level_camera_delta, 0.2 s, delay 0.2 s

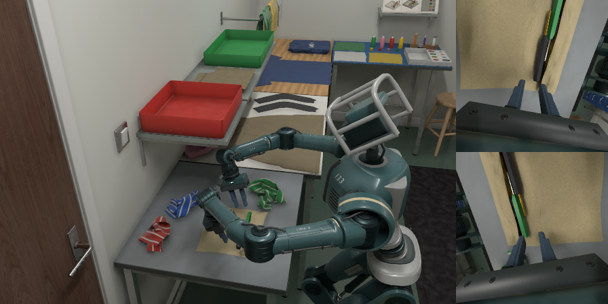R 26 1040 1349, 27 93 -25, -92 33 22, 27. L -18 1040 1148, 35 93 9, 92 -33 -21, 29. Base. Camera 1095, -1 51 86, 100 3 0

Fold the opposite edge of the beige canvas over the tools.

R494497502502500508503 L493496502502500508500 B500500500
